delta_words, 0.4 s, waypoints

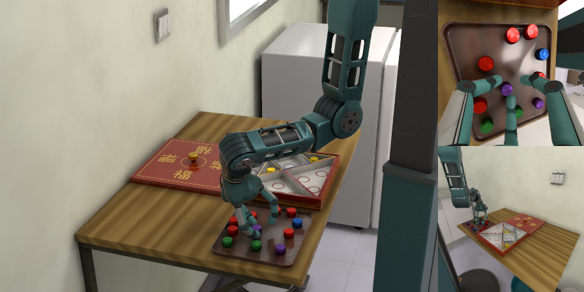R 65 792 1212, 38 93 4, 54 -19 -82, 39, tips 0 -28 153, 24 14 153, -24 14 152. Base. Camera 820, -2 43 90, 100 4 0

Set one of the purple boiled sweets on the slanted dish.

R right 0 tipaway 0 close 11t500506500i495497500m504497500 B500500500
